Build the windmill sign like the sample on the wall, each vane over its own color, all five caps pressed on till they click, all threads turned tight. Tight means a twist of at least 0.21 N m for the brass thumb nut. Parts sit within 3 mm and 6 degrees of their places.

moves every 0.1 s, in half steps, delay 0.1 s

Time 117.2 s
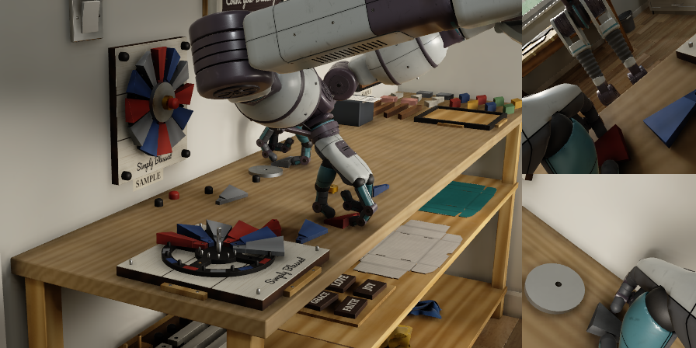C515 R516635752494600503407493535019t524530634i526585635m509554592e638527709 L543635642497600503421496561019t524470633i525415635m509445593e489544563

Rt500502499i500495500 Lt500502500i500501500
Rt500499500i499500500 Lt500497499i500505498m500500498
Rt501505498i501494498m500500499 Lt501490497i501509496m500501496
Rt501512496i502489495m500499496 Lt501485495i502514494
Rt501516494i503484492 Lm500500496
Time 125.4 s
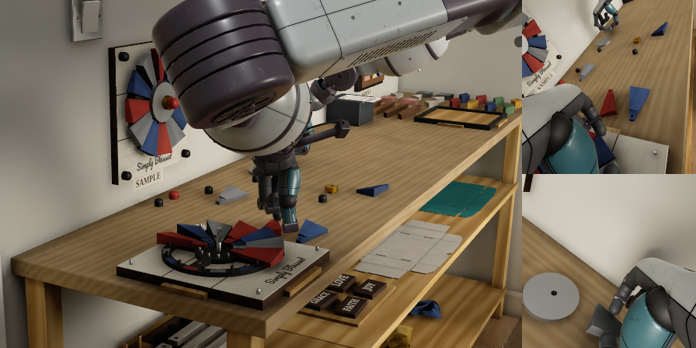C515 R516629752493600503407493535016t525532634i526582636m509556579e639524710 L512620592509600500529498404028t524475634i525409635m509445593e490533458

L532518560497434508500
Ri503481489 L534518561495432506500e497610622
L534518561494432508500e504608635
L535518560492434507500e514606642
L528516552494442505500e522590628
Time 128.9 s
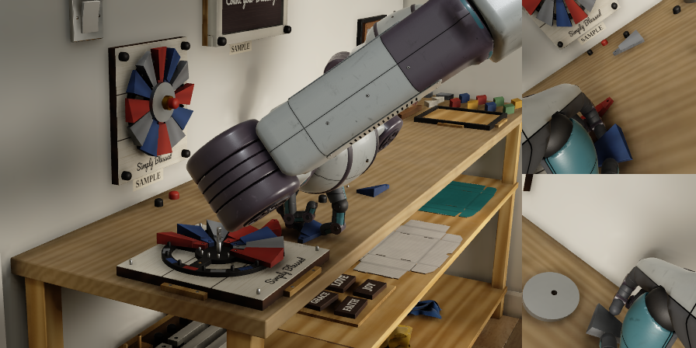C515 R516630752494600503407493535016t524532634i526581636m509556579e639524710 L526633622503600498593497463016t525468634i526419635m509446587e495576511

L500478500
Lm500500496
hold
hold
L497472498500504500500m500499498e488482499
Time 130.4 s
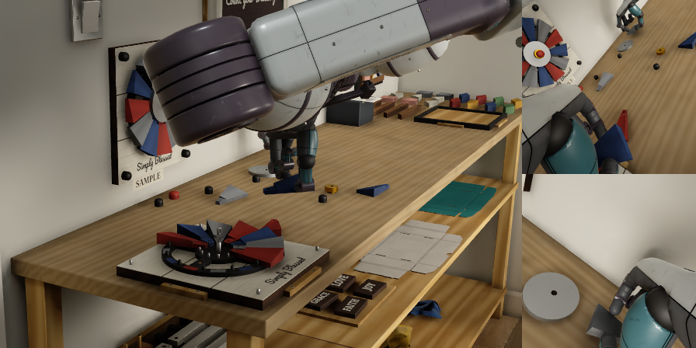C515 R516630753494600503407493535016t524532634i526581636m509556579e639524710 L515606601504600500537499407016t524468634i526419635m509445579e487537467

L468480447503556492500e518432441
L470484451502552494500e515444458
L469486456502552494500
L471490455502552494500
L470494451501554493500
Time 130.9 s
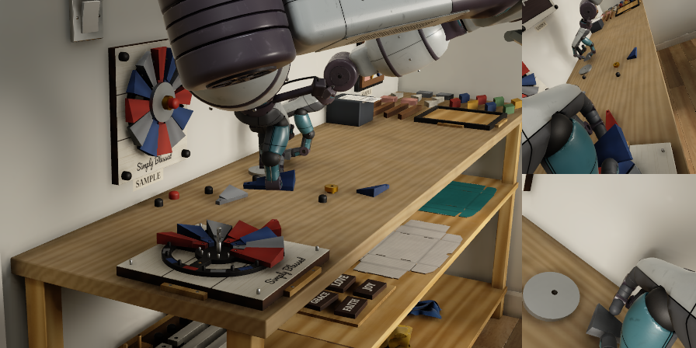C515 R516630753493600503407493535016t524532634i526581636m509556579e639524710 L508601587507600500489500401016t524468634i526419635m509445579e491521451

L469498448501556493500
L469506448498556493500
L471516450498556493500
L471532452498556493500
L473546454498552496500
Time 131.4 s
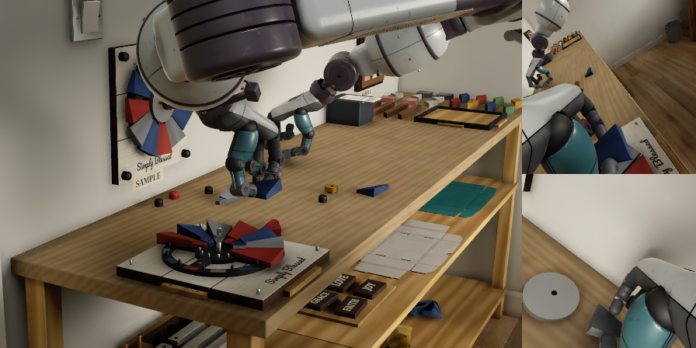C515 R516630752494600503407493535016t524532634i526581636m509556579e639524710 L500601575510599496444502417016t524468634i526419635m509445579e492520450

L478564463498542496500
L484574472497532498500e484526533
L491576483496520499500e487524530
L495566491497510500500e492522524
L498542496
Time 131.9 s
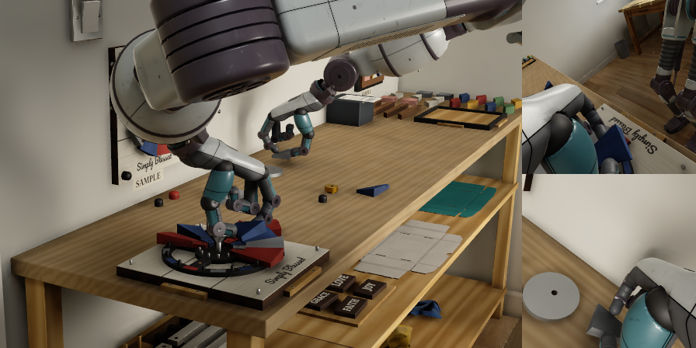C515 R516630752494600503407493535016t524532634i526581636m509556579e639524710 L495617566511599492420504440016t524468634i526419635m509445579e489526456

L501520498
hold
hold
L499502502499500504500
L499506502498500506500
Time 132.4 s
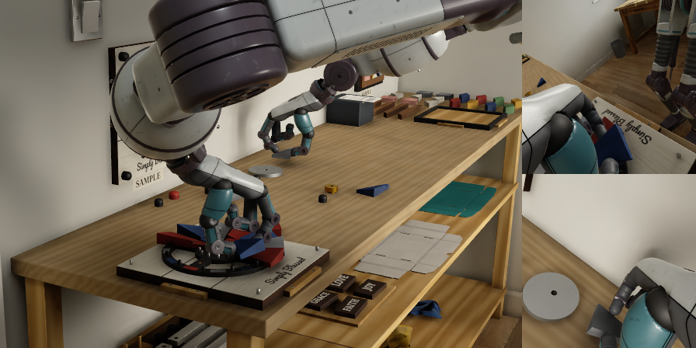C515 R516630752494600503407493535016t524532634i526581636m509556579e639524710 L495622566511599491419504441016t524468634i526419635m509445579e489528458

L499506502
L500506500500500503500
hold
Lt503482492i503516494m500499500
hold
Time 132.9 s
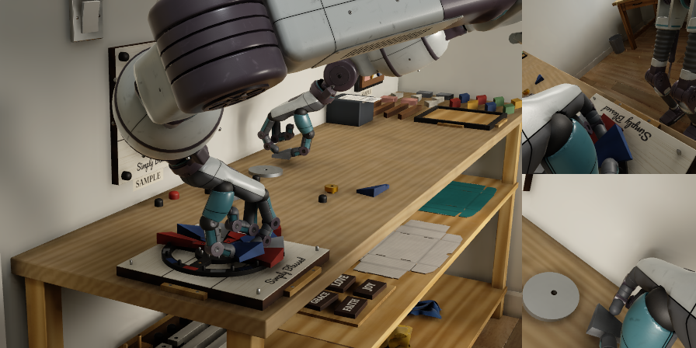C515 R516630753494600503407493535016t524532634i526581636m509556579e639524710 L495624566508599491419501441016t524468634i526419635m509445579e489528458

hold
L499502502
L499504502
L500506500t501481492i503517493
L500506500
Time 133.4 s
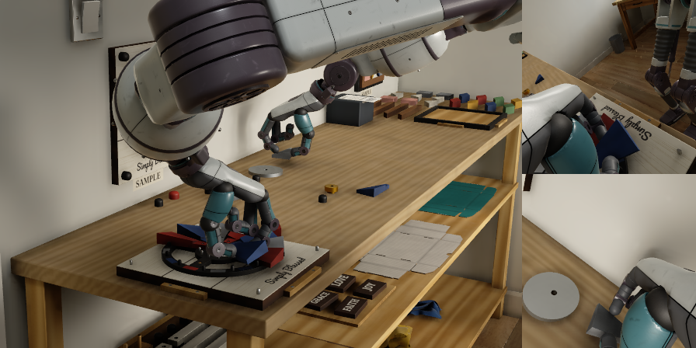C515 R516630753494600503407493535016t524532634i526581636m509556579e639524710 L495624566508599491419501441012t526465633i527422634m509444579e489528458

L500506500
L500506500t501482490i502512495
Rt503517494
hold
hold
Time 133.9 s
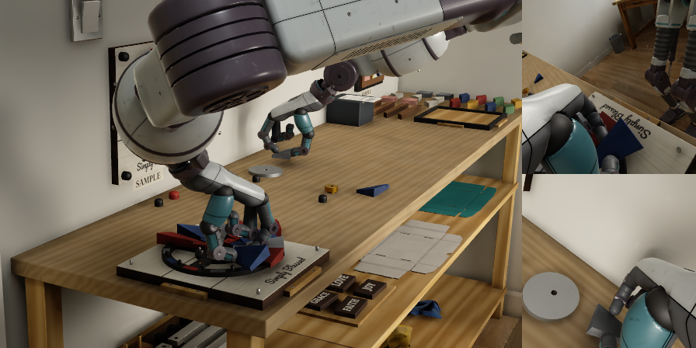C515 R516630753494600503407493535016t524532634i526581636m509556579e639524710 L495625566508599491419501441011t526465634i527424634m509444579e489529459

L502480501
L508462506
L530452530499498504500
L557460557497494508500
L582478581495492514500e478510548
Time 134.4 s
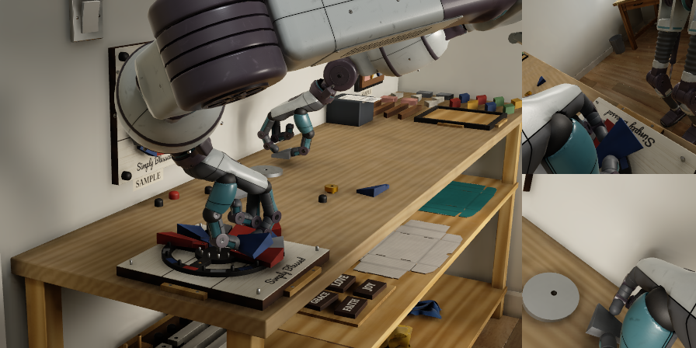C515 R516629752494600503407493535016t524532634i526581636m509556579e639524710 L497619568507599491420500441011t526465634i527424634m509444579e489527458

L595498593496492515500e472520569
L598512599496490515500e470532585
L599520597496490515500e471542599
L598524596496490515500e476546610
L593526592496490515500e481548617
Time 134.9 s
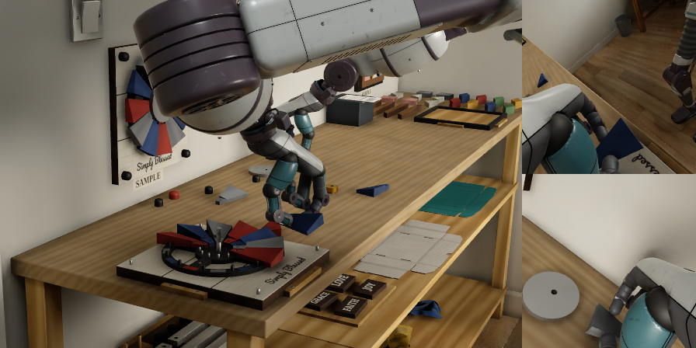C515 R516630753494600503407493535016t524532634i526581636m509556579e639524710 L519619590495599486425487435011t526465634i527424634m509444579e482533477

L583538579497492513500e491552609
L568552563497494510500e499554596
L539560535498496509500e506544558
L513560510t501482490i502512496e510532523
L500540497
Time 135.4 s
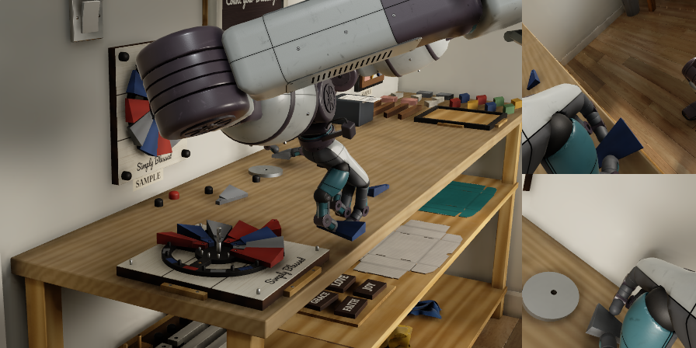C515 R516630753494600503407493535016t524532634i526581636m509556579e639524710 L538629608486597481432477431011t526465634i527424634m509444579e479546502

hold
hold
hold
Lt500486494i501509497
Lt500495498i500503499
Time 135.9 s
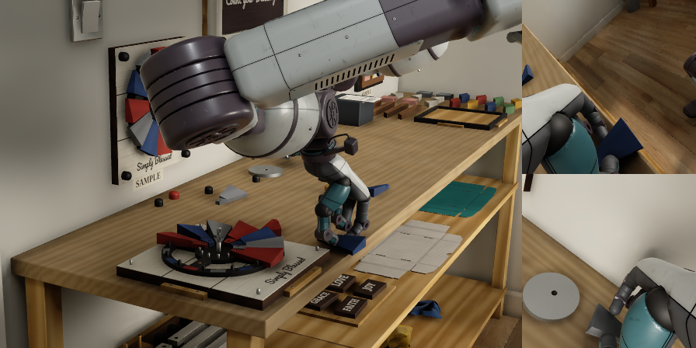C515 R516630752494600503407493535016t524532634i526581636m509556579e639524710 L538634608485597482432477431011t526465634i527423634m509444579e480548502

L498502499t500501500i501500500
Li500499500
Li500499500
Lt500501499i500499500
Lt500504500i500496500
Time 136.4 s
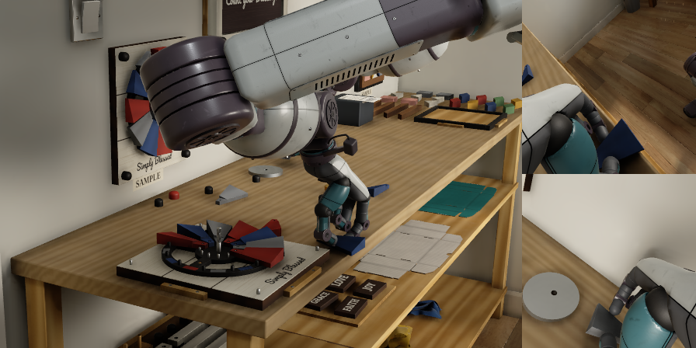C515 R516630752494600503407493535016t524532634i526581636m509556579e639524710 L537634608485597482432477431013t526466635i527423634m509444579e480548502

Lt500506500i499492500m500501504
Lt499503500i498491501m500500507
Lt499500499i498492501m500500507
L500498500t499498499i498494502m500500507
L502486504500498500500t499498499i498494502m500501506
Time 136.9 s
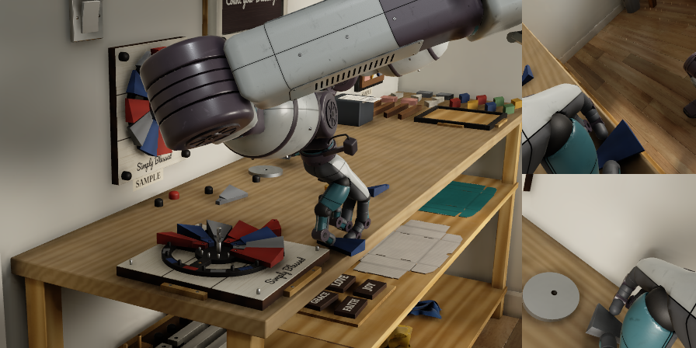C515 R516630752494600503407493535016t524532634i526581636m509556579e639524710 L537634608486597482432477431021t525471634i526416634m509444585e480548502

L502472507501496498500t499502500i498493502m500501505
L492468504511486493500t499506500i499494500
L481474498521474486500i500498499m500500502
L476482492524470486500t500503500
L479486491521474489500
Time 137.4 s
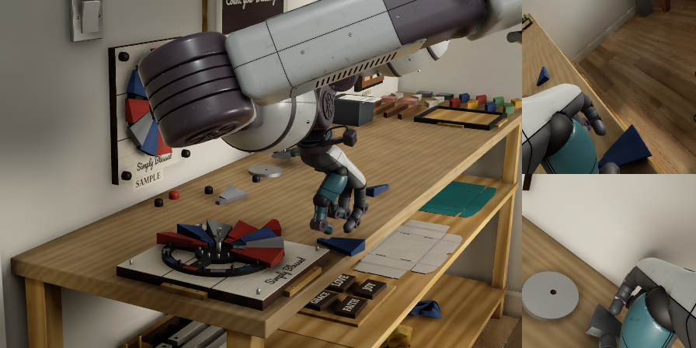C515 R516630753494600503407493535016t524532634i526581636m509556579e639524710 L536628609492599488438485423028t524474633i524407636m509446592e481546495

L490492497515486494500i500501500
L497500500507494498500
hold
hold
L513504490500504500500
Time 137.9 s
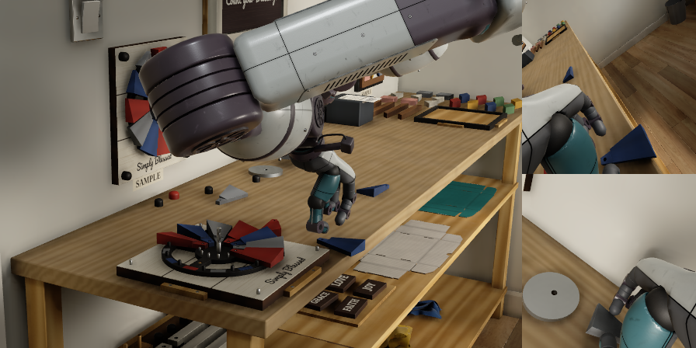C515 R516630753494600503407493535016t524532634i526581636m509556579e639524710 L534627608498600497447497415028t524475633i524408635m509445593e483545485

L527510481500506500500
L532522479
L525528484500504500500
L515534491
L505532496e502508504
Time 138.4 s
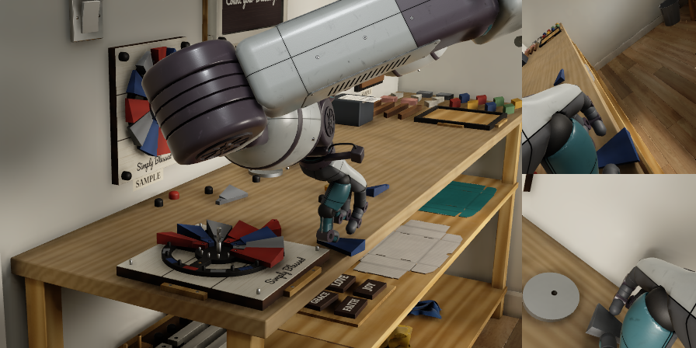C515 R516630752494600503407493535016t524532634i526581636m509556579e639524710 L539630605498600498445497417028t524475633i525408635m509445593e484548483

L502522497
Lt500498500i500502500
Lt501495500i501505500
hold
Lt501495500i500505500
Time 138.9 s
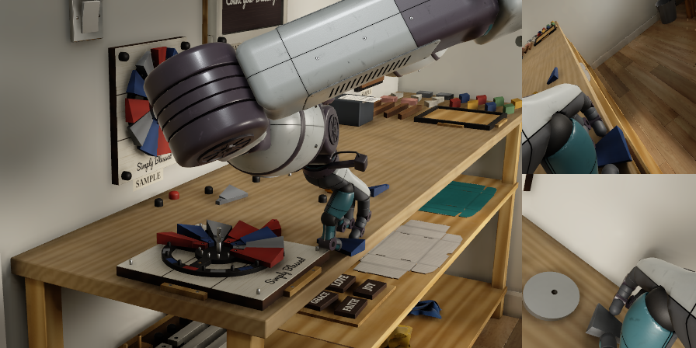C515 R516630752494600503407493535016t524532634i526581636m509556579e639524710 L540633604497600496444495417027t523475634i525410635m509445593e484548485

Lt501495500i500505500
Li500505500
Lt501495499i501505500
Lt501495499i501505500
Lt501495499i501505500
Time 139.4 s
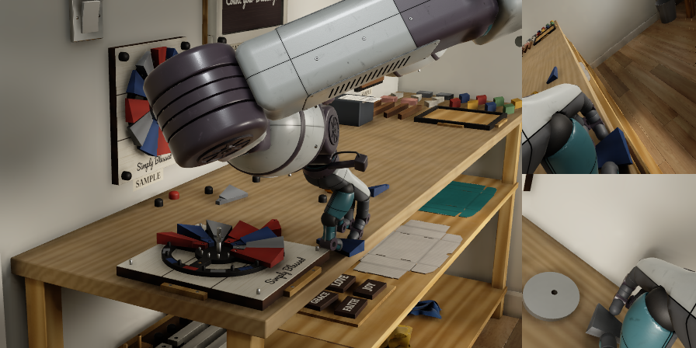C515 R516630752494600503407493535016t524532634i526581636m509556579e639524710 L540634604497600496444495417019t523471634i526418635m509445593e484548485

Lt501495500i499500500
Lt501495500i500499500
hold
Lt501496501
hold
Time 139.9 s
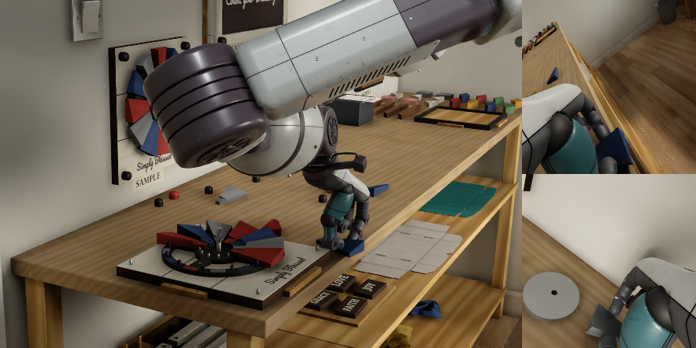C515 R516630752494600503407493535016t524532634i526581636m509556579e639524710 L540634604497600497444496417014t524466632i526419636m509445593e484548484

Lt501496501
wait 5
Lt501499501
Lt501495499i501507497m500500498
Lt502489497i502513495m500501496
Lt502483494i503517492
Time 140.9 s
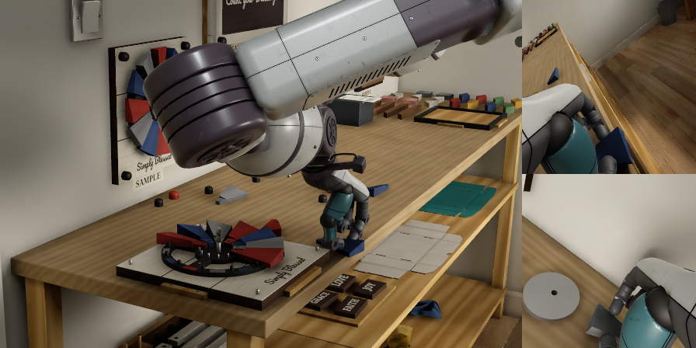C515 R516630752494600503407493535016t524532634i526581636m509556579e639524710 L540634604498600497444496417011t524464631i526420635m509445592e484548484

L500506500t502486496m500500496
L498500499t501490498i502513493m500500496
L498492499t501495501i502509496m500500496
L498480499t500495501i501508498m500500496
L498472499t500494499i501508498m500500496
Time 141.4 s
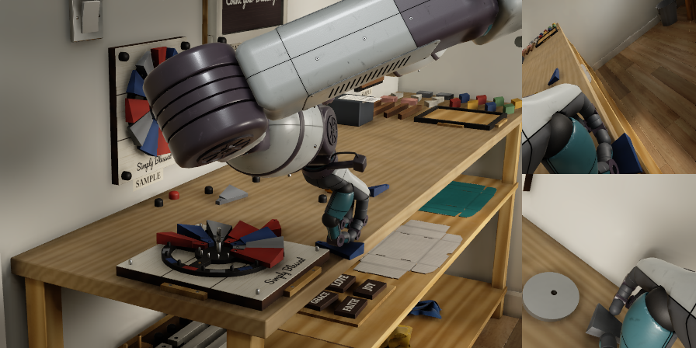C515 R516630753494600503407493535016t524532634i526581636m509556579e639524710 L540633604498600497444497417000t526449627i529433630m509446585e484548484

L500476500t500492498i501510497m500500496
Lt499504505i499497504m499500510
L500500500t499501504i499500503
Lt500499503i500501502
R500500500 L500500500t500501501i500501500m500499502
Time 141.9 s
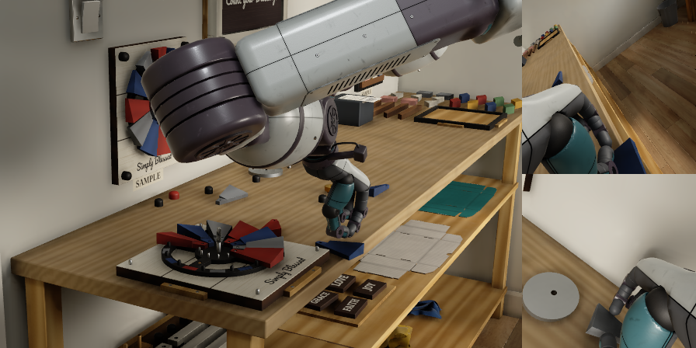C515 R516630753494600503407493535016t524532634i526581636m509556579e639524710 L540629604498600497444497417000t524451633i527432635m508446592e484547483

Lt500505501i500496500
Lt500513501i498487500
Lt500520501i498480500
Lt500516498i498483499m500500501
Lt500512499i499488499
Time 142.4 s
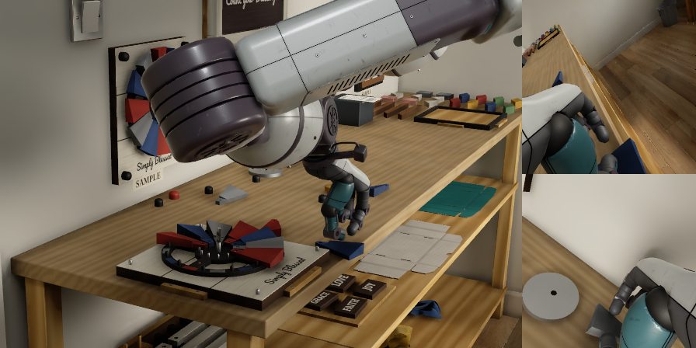C515 R516629753493600503407493535016t524532634i526581636m509556579e639524710 L540629604498600497444497417015t524466634i526417636m508446592e484547483

Lt500507500i499494500
Lt500504501
hold
L496492502
L491480505
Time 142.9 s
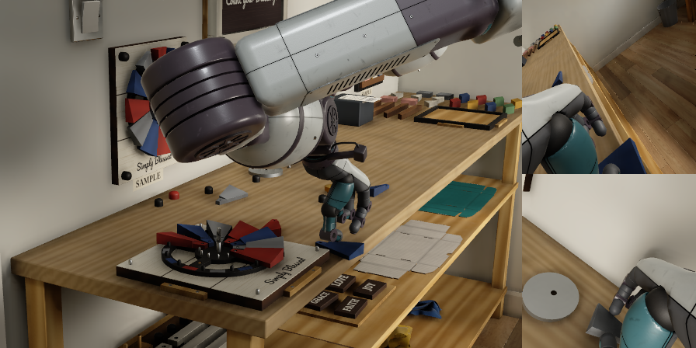C515 R516629753494600503407493535016t524532634i526581636m509556579e639524710 L540629604498600497444497417028t524475633i525409635m508446593e484547483

L476480514
L464494523
L467502523
L483502512
hold
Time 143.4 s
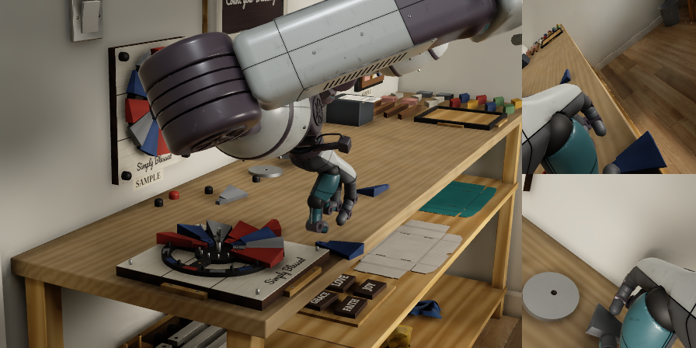C515 R516630753494600503407493535016t524532634i526581636m509556579e639524710 L534627608498600497444497417028t524475634i525409635m508446593e483545485

hold
hold
hold
R496482479 L489490479
R491466455500498500500 L477480454
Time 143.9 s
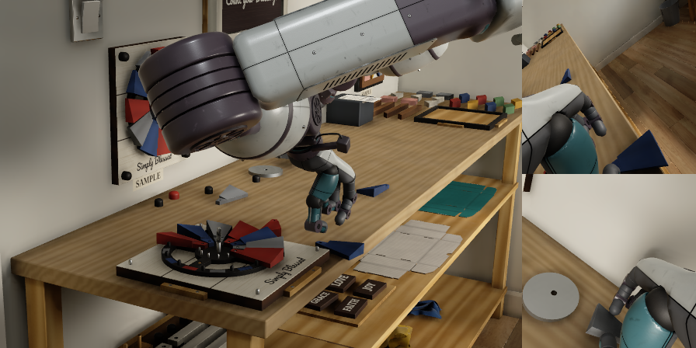C515 R516629752494600503407493535016t524532634i526581636m509556579e639524710 L534626608498600497444497417028t524475634i525409635m508446593e483545485

R484456417499494502500 L459476423
R482470385497492500500e511474506 L450482398501500498500
R480480369497492500500e508484503 L441486386
R478482369498492499500e502494501 L438486387501500498500
R476482370497492500500e498502499 L440484388
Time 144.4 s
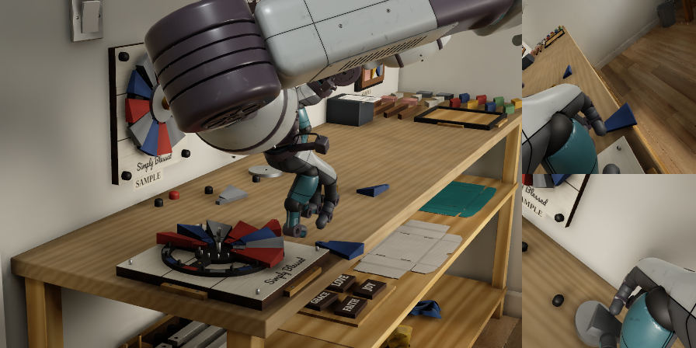C515 R512621727493600502405493531016t524532634i526581636m509556579e642517711 L522621586498600499444498417028t524475634i525409635m508446593e487534464

R478484369496492499500e491508498 L441486386
R478480369497492500500e487508497 L441484386
R479484367497492500500e478510496 L441486386500500497500
R478482369497492500500 L440484388
R476482370496492499500 L438484387
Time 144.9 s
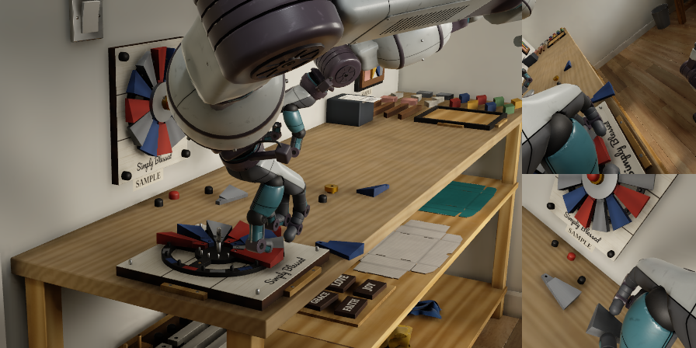C515 R506617694492600499403493524016t524532634i526581636m509556579e641519711 L507617557499600500444499417028t524475634i525409635m508446593e500516439

R476484370496492499500e460510489 L438486387
R478484369497492500500e451508488 L440486388
R478482369498492499500 L442486389500500500500
R478484369498492499500 L444486393
R476480368497492500500e439512478 L454488412e538474471
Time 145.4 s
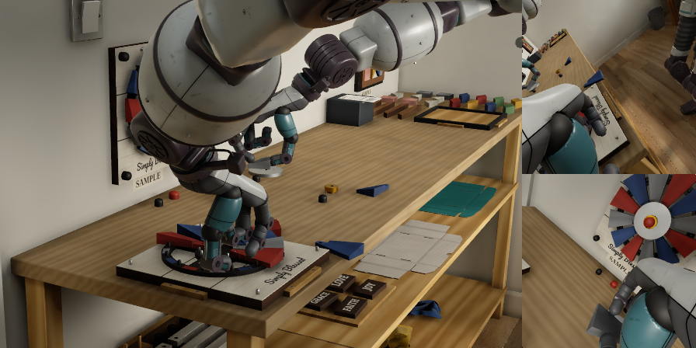C515 R501613661493600497402494518016t524532634i526581636m509556579e630522708 L492614529500600500444500417028t524475634i525409635m508446593e514502424

R478482369497492500500e434510474 L466492436498500499500
R476482370497492500500e429510471 L482496468
R478484369496492499500e427514467
R478484369496492499500e424512461 L502500501
R478482369497492500500e422510457
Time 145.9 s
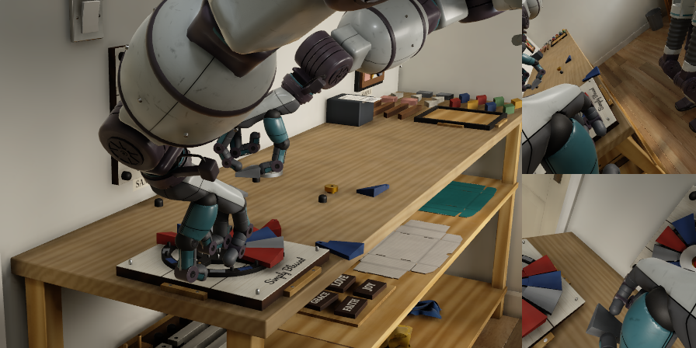C515 R496608627494600494401494511016t524532634i526581636m509556579e614525701 L486612518500600500444500417028t524475634i525409635m508446593e520498420

R478484372497492500500e420512453
R479488373498492499500e421516449
R479492377498494499500e422516444
R479496380499494502500e425518440
R480504386499494502500e431522439
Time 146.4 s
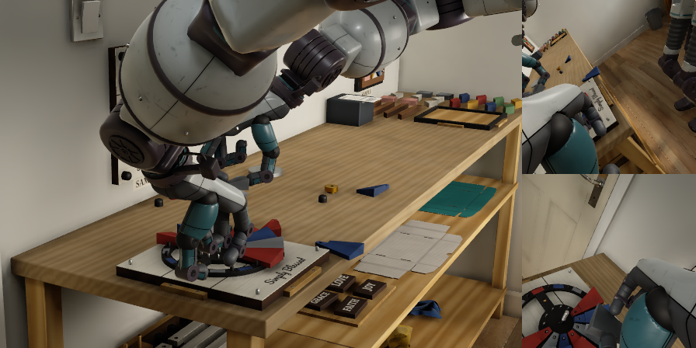C515 R490605595495600492400495505016t524532634i526581636m509556579e593529689 L486612517500600500444500417028t524475634i525409635m508446593e520498420

R482512390497492500500e436524435
R482522395e443530436
R485532405497494500500e451534436
R488548420e461544442
R489560439499496502500e474546452
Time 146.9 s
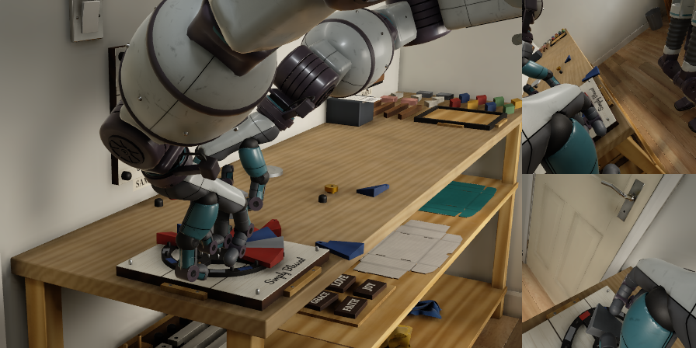C515 R486610568495599490400495500016t524532634i526581636m509556579e578535672 L486612517500600500444500417028t524475634i525409635m508446593e520498420

R494564462
R496558482
R498538496 L500500500
hold
R502500501
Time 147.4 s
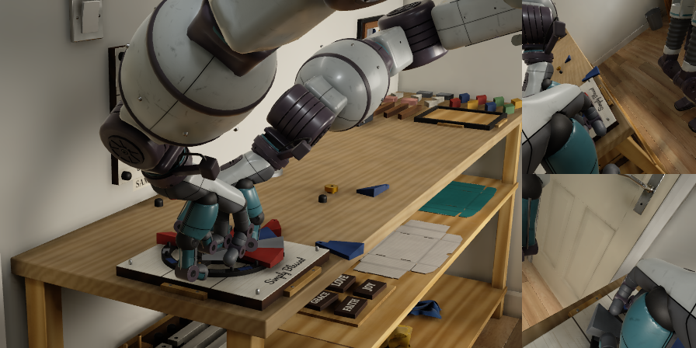C515 R485623561495599490400494498016t524532634i526581636m509556579e574545664 L486612518500600500444500417028t524475634i525409635m508446593e520498420

hold
R500502500500500497500
R499506502501498493500
R498508503501496488500
R498506503
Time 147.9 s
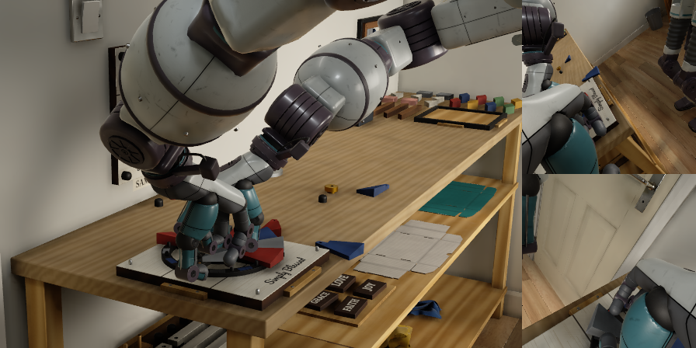C515 R485623561498600490400497498016t524532634i526581636m509556579e574545664 L486612517500600500444500417028t524475634i525409635m508446593e520498420

R499504502
R500502500
hold
hold
R498502499
hold
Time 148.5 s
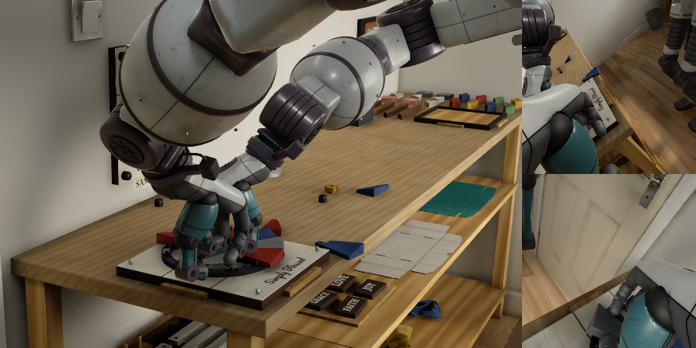C515 R485624561500600491400500497016t524532634i526581636m509556579e573544663 L486612517500600500444500417028t524475634i525409635m508446593e520498420

R498504499
R500506500e495494496
R500508500e497496498
R500506500e498500499
R500504500e500504500
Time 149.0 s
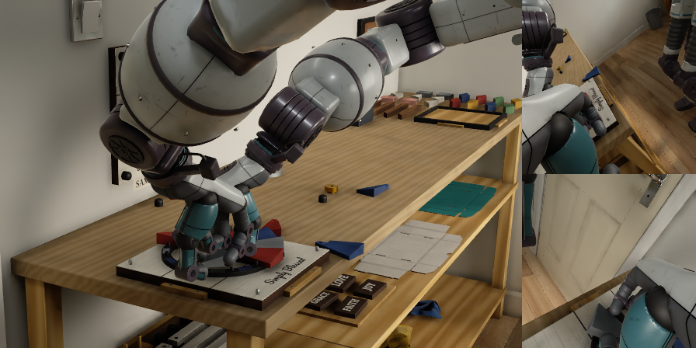C515 R485626561500600491400500497016t524532634i526581636m509556579e573544662 L486612517500600500444500417028t524475634i525409635m508446593e520498420

Re498500499
hold
hold
R500502500
R500504500t502514495i503485492
Rt501505499i501495498
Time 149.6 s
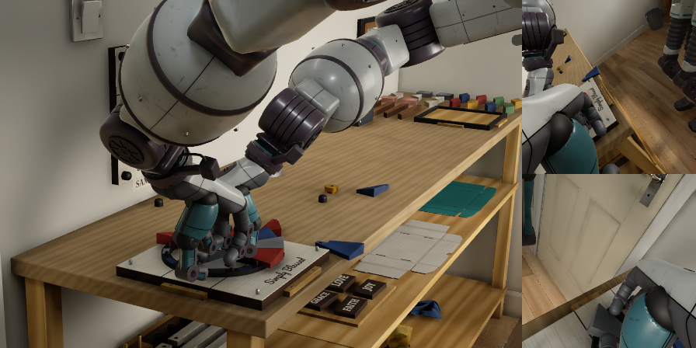C515 R485626561500600491400500497016t524532634i526581636m509556579e573544662 L486612517500600500444500417028t524475634i525409635m508446593e520498420

Rt500499500i500501500
hold
Rt500498500i500501500
Ri500501500
R500500500501500498500t500497500i499504500m500500501
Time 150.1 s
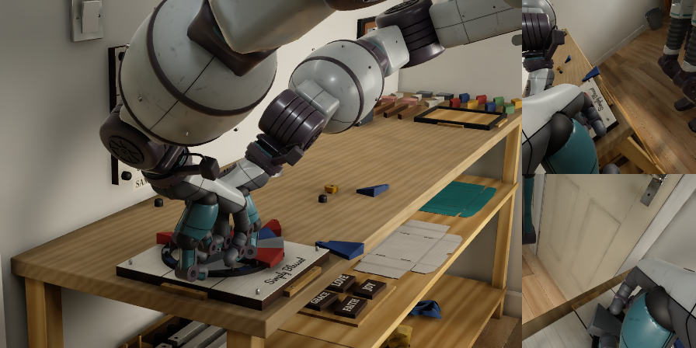C515 R485626561500600491400500497018t524531634i526583636m509556579e573544662 L486612517500600500444500417028t524475634i525409635m508446593e520498420

Rt500496499i499506499m500499506
Rt500498499m500498509
Rm500498509
R500496500t500501500m499500507
R500480500m499501505
